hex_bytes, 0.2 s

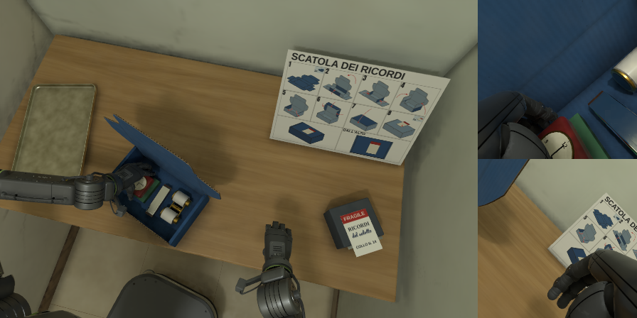R 70 856 86, 2 98 21, 9 -21 97, 26, tips 12 20 105, 18 58 105, 3 59 105, -11 59 102, -23 61 92. L -302 949 255, 3 100 -4, -57 -1 -82, 81, tips 12 9 104, 18 -88 105, 4 -89 105, -10 -89 102, -24 -87 86. Base. Camera 1769, -1 94 33, 100 1 0

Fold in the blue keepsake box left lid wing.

800800800800800800AE780080080080080080080080080080080080080080080080E812662800800800000800800800800800800800800800800800800800800800800800800
